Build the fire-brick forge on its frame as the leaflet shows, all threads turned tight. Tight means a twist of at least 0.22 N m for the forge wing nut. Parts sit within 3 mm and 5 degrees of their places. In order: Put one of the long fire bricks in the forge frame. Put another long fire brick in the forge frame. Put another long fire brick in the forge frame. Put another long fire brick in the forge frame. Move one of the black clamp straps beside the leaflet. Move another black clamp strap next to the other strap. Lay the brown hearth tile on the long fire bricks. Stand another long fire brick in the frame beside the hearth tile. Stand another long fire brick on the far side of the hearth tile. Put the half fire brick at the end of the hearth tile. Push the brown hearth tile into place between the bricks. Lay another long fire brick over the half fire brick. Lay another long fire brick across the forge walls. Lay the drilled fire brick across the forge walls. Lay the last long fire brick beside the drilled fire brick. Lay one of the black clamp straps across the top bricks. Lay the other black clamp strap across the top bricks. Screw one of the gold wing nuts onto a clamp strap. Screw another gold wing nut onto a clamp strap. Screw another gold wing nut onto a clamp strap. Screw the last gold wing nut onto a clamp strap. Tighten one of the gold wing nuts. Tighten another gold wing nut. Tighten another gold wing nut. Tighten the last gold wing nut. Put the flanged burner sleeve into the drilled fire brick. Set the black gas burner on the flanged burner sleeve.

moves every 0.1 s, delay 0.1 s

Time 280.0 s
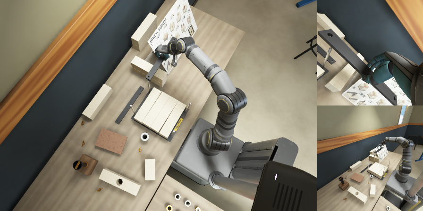C574 R512733386499600500415499552025t513523605i518560605m504560605e575678307

R565525524e526507511
R561534523
R553544520
R543553516
R531562511
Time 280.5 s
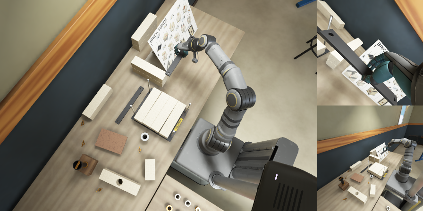C574 R536743394499600500415499552024t514523605i518560605m504560605e585681311

R519568506
R510571503
R503573501
R500572500
R499571499
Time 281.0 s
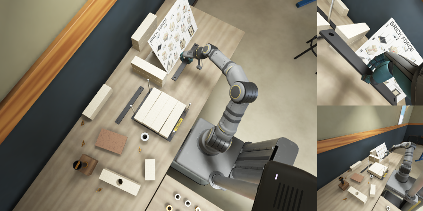C574 R546772398499600500415500552024t514523605i518560605m504560605e592690321

R499565499
R500556499
R500539499
R500521499
hold
